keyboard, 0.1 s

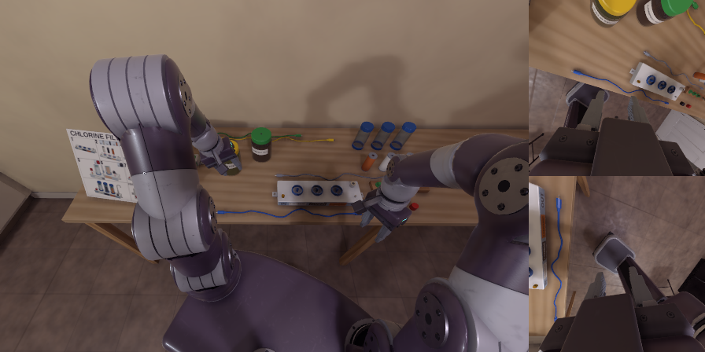R 305 580 230, 2 98 -19, 45 -18 -87, 44. L -110 568 439, 28 95 15, 92 -31 23, 44. Base. Camera 834, 0 81 58, 100 0 0

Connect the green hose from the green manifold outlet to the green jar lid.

R> d5 f3 w1 k1 q3 L> d2 f4 w1 e4 j2
